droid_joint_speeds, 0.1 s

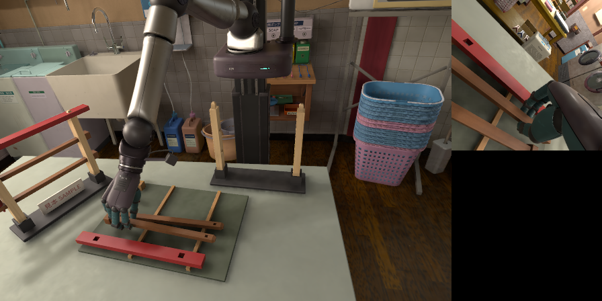R joints 24 72 5 71 -34 -1 10, 684 -221 52, 0 -17 -99, 100 -5 0, 13, tips 14 32 125, 21 60 126, 4 60 126, -10 40 66, -21 39 60. Torso joints 816. Base. Camera 1118 176 590, -81 -22 -55, -21 97 -8

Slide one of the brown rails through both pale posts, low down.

[0.04, -0.12, 0.06, 0.07, -0.01, 0.06, -0.03, 1.00, 0.006, 0.031, -0.008, 0.002, -0.016, -0.011, -0.009, -0.023, -0.005, 0.000, 0.000, 0.000, 0.000, 0.000, 0.000, 0.000, 0.000, 0.000, 0.00]
